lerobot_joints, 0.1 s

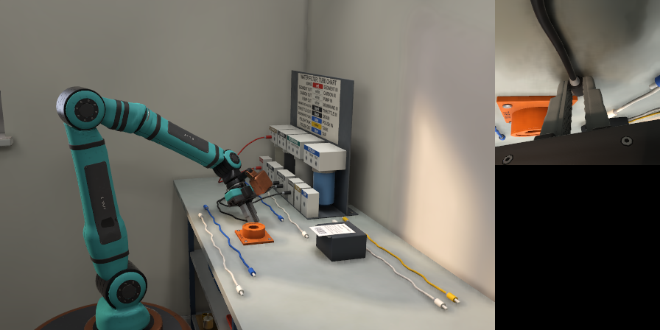R joints -15 -13 133 -44 60 102, 515 -22 17, 27 -56 -79, 90 44 -1, 13. Camera -33 -1621 623, 30 92 -24, 95 -31 0
{"j1.pos": -14.6, "j2.pos": -13.1, "j3.pos": 133.2, "j4.pos": -44.5, "j5.pos": 60.3, "j6.pos": 101.5, "grip.pos": 12}

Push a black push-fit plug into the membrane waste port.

{"j1.pos": -14.7, "j2.pos": -13.4, "j3.pos": 132.8, "j4.pos": -44.2, "j5.pos": 60.8, "j6.pos": 101.0, "grip.pos": 0}
